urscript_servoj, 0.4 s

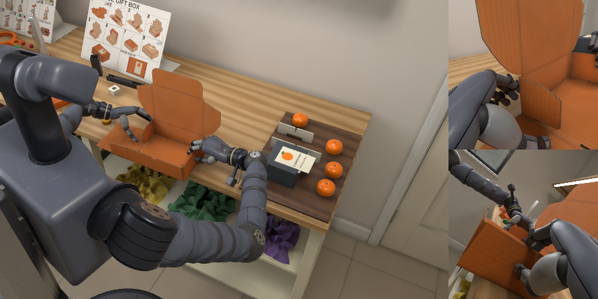R joints 44 17 -52 65 123 -67 -89, 509 60 847, -13 67 -73, -14 72 68, 8, tips 16 41 121, 23 66 125, 5 63 126, -10 43 56, -22 42 51. L joints 1 33 12 88 98 -65 -34, 500 305 826, 10 -71 -69, -89 25 -38, 74, tips 26 -6 125, 20 -97 125, 4 -92 125, -12 -89 122, -27 -90 109. Torso joints 672. Base. Camera -170 -604 1815, 56 45 -70, 64 -77 2
servoj([0.7685, 0.2882, -0.9082, 1.1271, 2.1437, -1.1648, -1.5533]) # right
rq_move(233) # right
set_thumb([0.016, 0.041, 0.121]) # right
set_index([0.023, 0.066, 0.125]) # right
set_middle([0.005, 0.063, 0.126]) # right
set_ring([-0.010, 0.043, 0.056]) # right
set_little([-0.022, 0.042, 0.051]) # right
servoj([0.0135, 0.5799, 0.2102, 1.5334, 1.7186, -1.1306, -0.5910]) # left
rq_move(59) # left
set_thumb([0.026, -0.006, 0.125]) # left
set_index([0.020, -0.097, 0.125]) # left
set_middle([0.004, -0.092, 0.125]) # left
set_ring([-0.012, -0.089, 0.122]) # left
set_little([-0.027, -0.090, 0.109]) # left
set_torso([0.672])
set_base([0.000, 0.000, 0.0000])

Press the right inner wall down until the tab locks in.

servoj([0.7677, 0.2843, -0.9020, 1.1204, 2.1551, -1.1714, -1.5596]) # right
rq_move(255) # right
set_thumb([0.021, 0.067, 0.107]) # right
set_index([0.020, 0.043, 0.117]) # right
set_middle([0.005, 0.048, 0.117]) # right
set_ring([-0.011, 0.044, 0.055]) # right
servoj([0.0105, 0.5716, 0.2063, 1.5201, 1.7159, -1.1317, -0.6178]) # left
rq_move(48) # left
set_thumb([0.015, 0.000, 0.124]) # left
set_index([0.021, -0.093, 0.126]) # left
set_middle([0.004, -0.093, 0.125]) # left
set_ring([-0.013, -0.089, 0.122]) # left
